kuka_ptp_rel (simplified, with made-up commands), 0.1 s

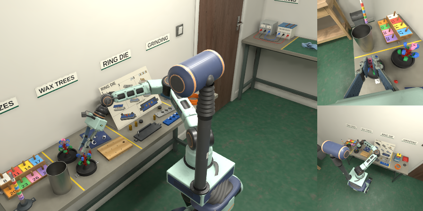R joints 30 73 88 97 129 -48 -34, 511 360 150, -1 69 -73, 100 2 0, 14. Torso joints 290. Base. Camera -562 857 1135, 59 -59 -55, -72 -69 -3

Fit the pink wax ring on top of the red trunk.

PTP_REL {A1 0.06, A2 0.19, A3 -0.23, A4 0.16, A5 -0.18, A6 0.24, A7 -0.07}
GRIP(13.7)
